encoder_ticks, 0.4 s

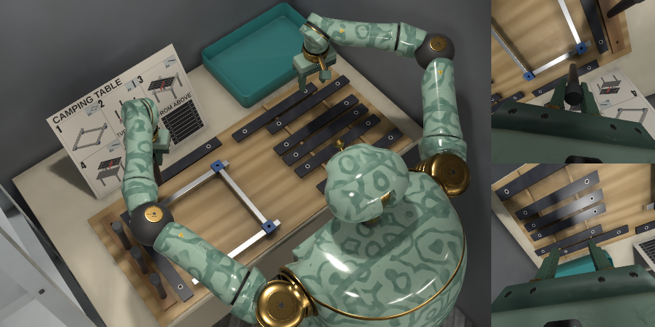R joints 119 45 -108 89 -109 107 -163, 530 -275 248, -1 0 -100, 18 98 0, 55. L joints 110 24 -105 59 -110 106 138, 617 212 225, 1 1 -100, 66 75 1, 25. Torso joints 324. Base. Camera -181 475 1557, 41 -29 -86, -62 -79 -3
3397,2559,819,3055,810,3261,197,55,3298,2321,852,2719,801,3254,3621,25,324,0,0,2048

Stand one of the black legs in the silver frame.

3397,2559,819,3056,810,3261,197,55,3284,2196,880,2693,800,3262,3757,15,324,0,0,2048
